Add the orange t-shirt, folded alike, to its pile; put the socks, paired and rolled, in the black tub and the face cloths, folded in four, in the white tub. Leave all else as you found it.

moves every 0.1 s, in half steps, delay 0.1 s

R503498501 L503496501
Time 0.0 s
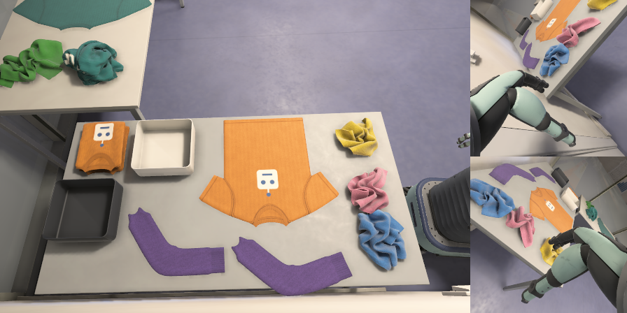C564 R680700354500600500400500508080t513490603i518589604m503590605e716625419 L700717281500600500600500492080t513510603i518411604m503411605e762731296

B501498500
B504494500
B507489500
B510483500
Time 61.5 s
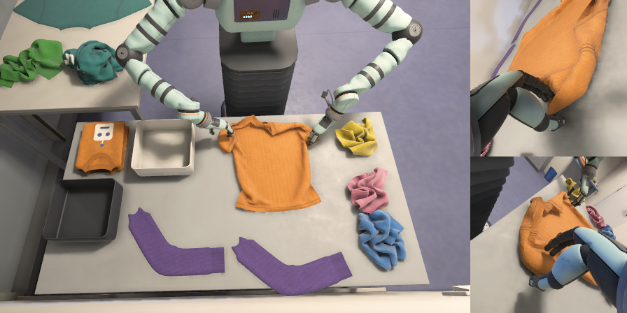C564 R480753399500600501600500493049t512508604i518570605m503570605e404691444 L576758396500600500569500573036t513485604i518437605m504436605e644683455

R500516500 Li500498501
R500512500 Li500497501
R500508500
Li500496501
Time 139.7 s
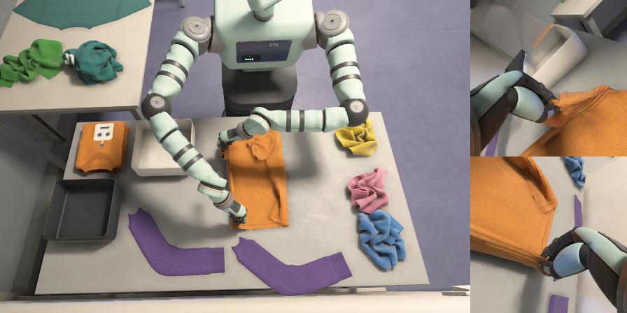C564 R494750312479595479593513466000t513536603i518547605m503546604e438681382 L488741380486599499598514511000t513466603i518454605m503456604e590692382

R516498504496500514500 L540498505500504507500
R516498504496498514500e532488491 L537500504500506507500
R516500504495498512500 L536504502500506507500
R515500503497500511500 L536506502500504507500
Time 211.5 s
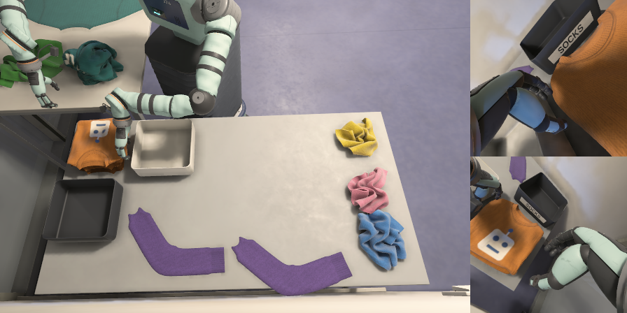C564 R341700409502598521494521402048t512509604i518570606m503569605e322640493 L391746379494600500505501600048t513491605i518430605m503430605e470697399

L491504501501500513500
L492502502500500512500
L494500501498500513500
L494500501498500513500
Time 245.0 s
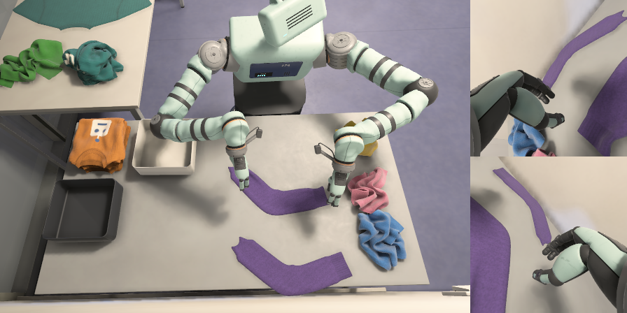C564 R502725337500600501514501401030t512518605i518561606m504561606e436711384 L573728324500600499511501599030t512482604i518439605m503439606e637682392

R505482465518484503500t500496500i500504500m500504500 L512472472518502499500t501504500i500496500m500496500
R506482462516486504500t500499500i500501500m500501500 L513472470517502497500t501502500i500499500m500498500
R506484462516486504500t500496500i500503500m500503500 L513470470517504497500t500503500i500497500m500497500
R503486466516486504500 L510474473517504497500t500502500
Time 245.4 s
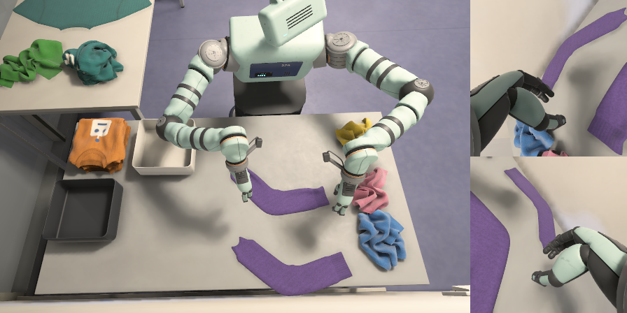C564 R503721328496599516525516404035t512516605i518564606m504564606e443707380 L576722318502599513514487598036t513485604i518436605m503436606e631680388

R501490481511492503500 L505484485
hold
hold
hold
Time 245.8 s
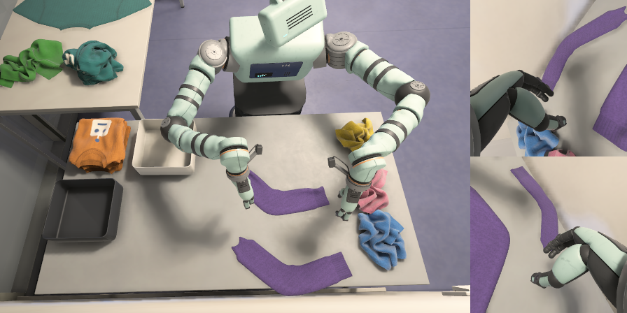C564 R503720326494598520528521406039t512513605i518565606m504565606e446705378 L576720316503598517514483597039t513486604i518435605m503434606e628679387

R501498502 L501498502
hold
Re499494498
Re486468503
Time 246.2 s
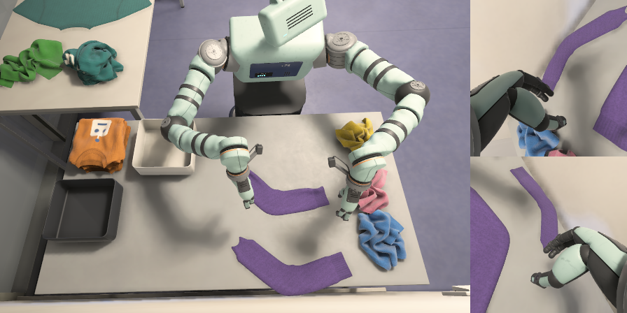C564 R504721326494598520528521406039t512513605i518565606m504565606e445705378 L576721315503599517514483597039t513486604i518435605m503434606e628680387

Re479446507
Re480438509
Re484440509
Re490440510
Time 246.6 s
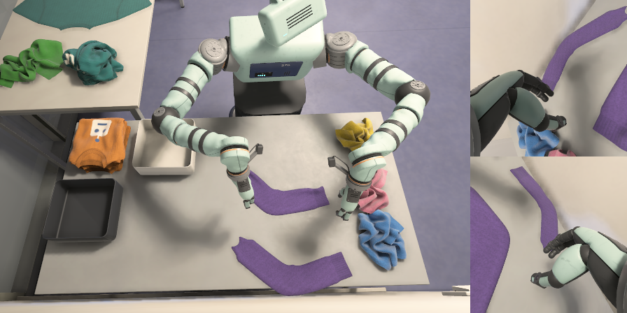C564 R503721326494598520528521406039t512513605i518565606m504565606e440691381 L576721316503599517514483598039t513486604i518435605m503434606e628680387

Re496442509
Re501450509
hold
hold
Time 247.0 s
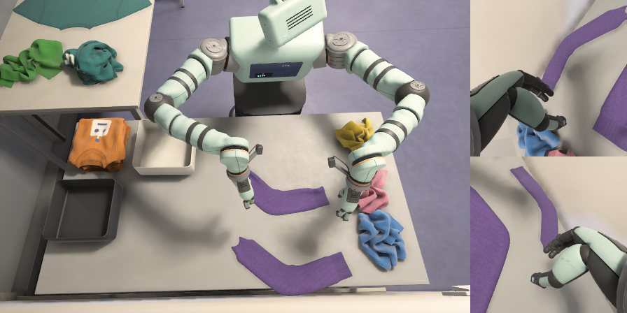C564 R504720326494598520528521406039t512513605i518565606m504565606e439681383 L576720315503599517514483598039t513486604i518435605m503434606e628679387

hold
hold
R500500500 L500498500
R499510487496502500500 L502510487497496499500
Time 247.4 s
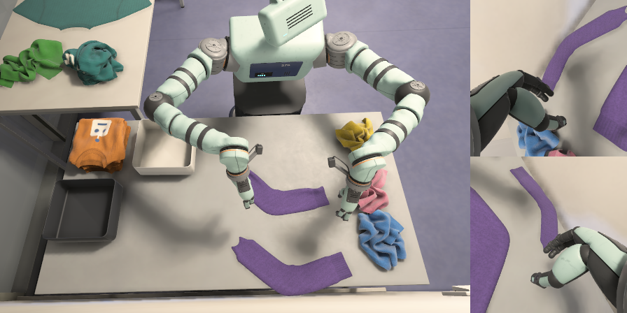C564 R503721325494598520528521406039t512513605i518565606m504565606e439681383 L576721315503599517514483597039t513486604i518435605m503434606e628680387

R500524472493506500500 L505524472494492501500
R502530464492508498500 L506530462491492501500
R502532464492508498500 L508532461491492501500
R501530465492506498500 L507532464491492501500
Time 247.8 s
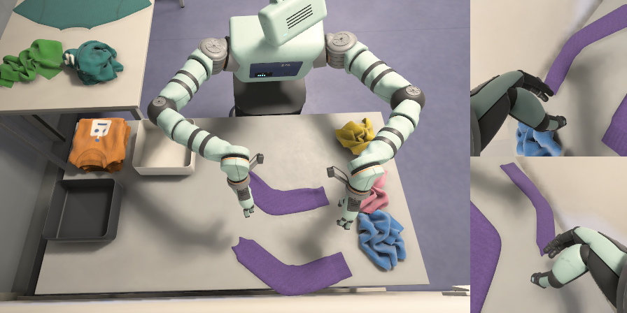C564 R504727318496599515523516404039t512513605i518565606m504565606e442686381 L578728307501599512508488599039t513486604i518434605m503434606e625684384

R502530467492506498500 L506530467490492499500
R502530467490508499500 L506530467490492499500
R502532467490508499500 L507528464489492501500
R501530465492508498500 L507530464489492501500
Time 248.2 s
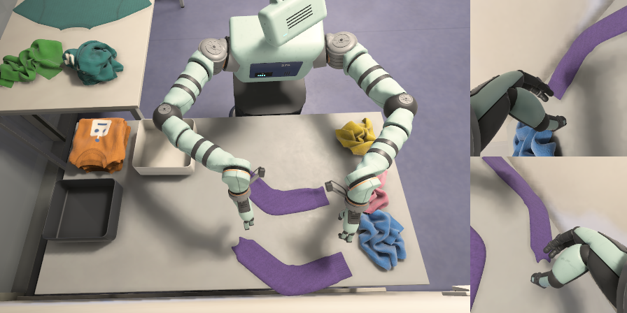C564 R504735309498600509518510402039t512513605i518565606m504565606e445691379 L579735299501600506502494600039t513486604i518434605m503434606e622689382

R501530465492508498500 L505530465491492501500
R501530465490508499500 L506530467491492501500
R501530465490508499500 L506530467490494499500
R502530467492508498500 L505530465490494499500
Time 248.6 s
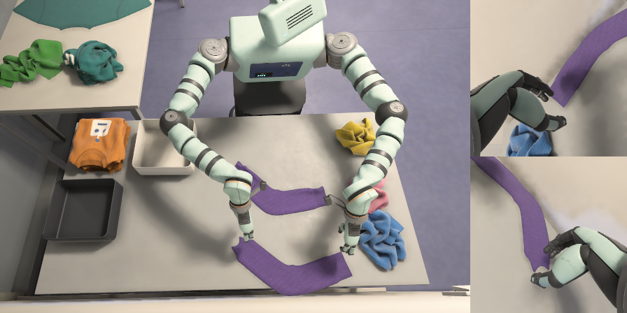C564 R504742301499600504512504401039t512513605i518565606m504565606e449696376 L581742290501600500497501600039t513486604i518434605m503434606e616695379

R501526469492506498500 L506528467491492501500
R499516482494504501500 L503516482
L501502497496498500500
hold
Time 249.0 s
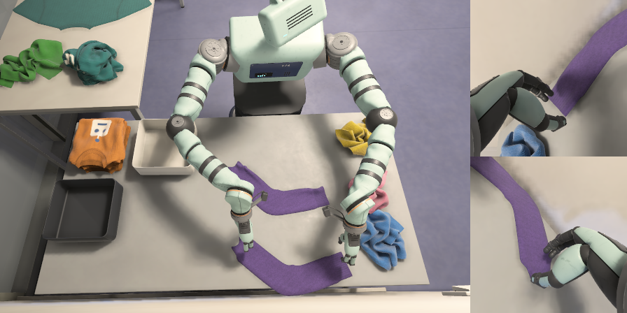C564 R504747296499600500509500400039t512513605i518565606m504565606e452699375 L581747284500600495493505600039t513486604i518434605m503434606e612698378

hold
hold
hold
hold
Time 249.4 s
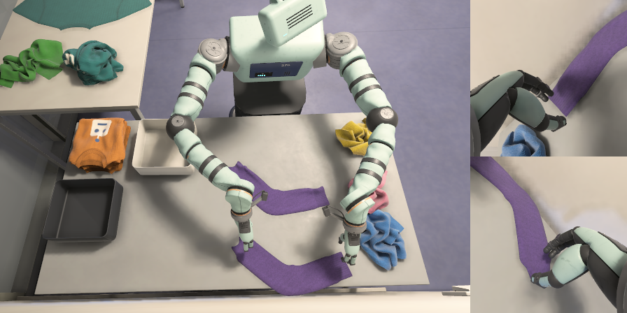C564 R504747296499600500509500400039t512513605i518565606m504565606e452699376 L581747285500600495493505600039t513486604i518434605m503434606e612698378

R499496503
R499496503499500498500
hold
hold
R500508496500498500500 L494508494500498500500
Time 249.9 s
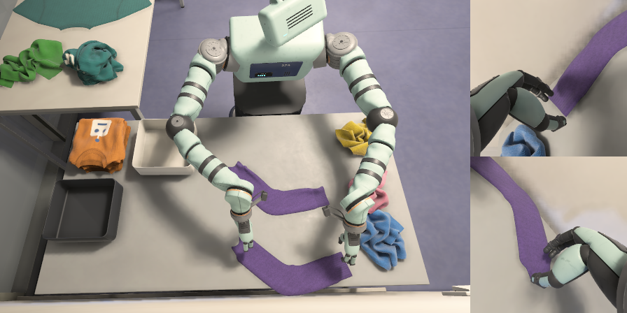C564 R504747296500600500509500400039t512513605i518565606m504565606e452699376 L581747285500600495493505600039t513486604i518434605m503434606e612698378

R500520488500496500500 L488520484502496499500
R502524487500494500500 L487524482502494499500
R501522490500494500500e519512494 L489520485500494500500
R501518495500494500500 L493518492500494500500
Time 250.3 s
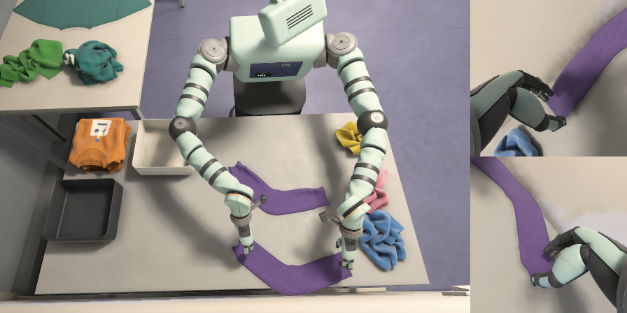C564 R505751293500600500512500401039t512513605i518565606m504565606e454702375 L579751281501600496490504599039t513486604i518434605m503434606e604701376

R502516499500494500500 L497516499500494500500
R501514502 L499514503500496500500
R499514503 L500514507
R499512503 L501514509
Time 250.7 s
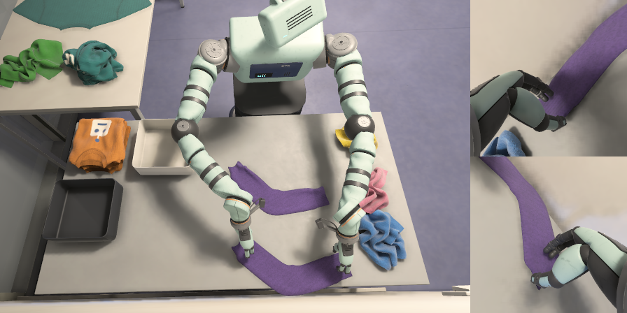C564 R505756292500600500516500401039t512513605i518565606m504565606e456704375 L578756279500600497486503599039t513486604i518434605m503434606e595704375

R500510504 L501512509
R500506504
hold
hold
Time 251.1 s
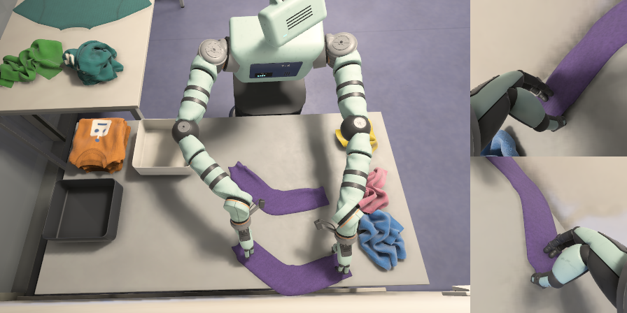C564 R505758292500600500515500401040t512513605i518565606m504565606e456705375 L578758279500600497486503599039t513486604i518434605m503434605e594705375

Ri500500499 Lt500501500m501500500
Rt500503500i500497500m500497500 Lt500498500i500503500m501503500
Rt501506499i500496499m500498499 Lt500496500m500502500
Rt500503500i500498500m500498500 Lt501490499i500506499m500503499
Rt501505500i500497500m500498500 Lt501483497i500510498m500505499
Rt501509499i500494500m500497500 Lt501483497i500510498m500506499
